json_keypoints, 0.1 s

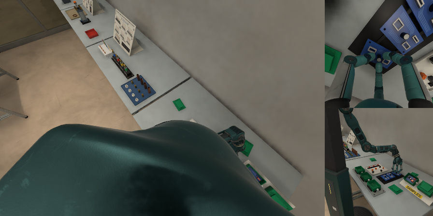R 357 -344 38, 0 0 -100, 22 98 0, 22, tips 0 -19 152, 17 10 153, -17 10 153. Base. Camera 85 26 859, 39 19 -90, 43 -90 0
{"arm": {"points": [357.0, -344.5, 158.1, 352.0, -364.7, 38.1, 361.1, -323.5, 38.2], "thumb": [0.0, -18.9, 152.2], "index": [17.1, 9.9, 152.6], "middle": [-17.0, 9.8, 152.7]}, "base": [0.0, 0.0, 0.000]}

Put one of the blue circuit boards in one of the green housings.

{"arm": {"points": [357.1, -344.4, 158.1, 353.2, -359.8, 38.0, 360.1, -328.3, 38.1], "thumb": [0.0, -14.9, 152.2], "index": [13.2, 6.9, 152.5], "middle": [-12.0, 6.8, 152.7]}, "base": [0.1, 0.0, 0.000]}
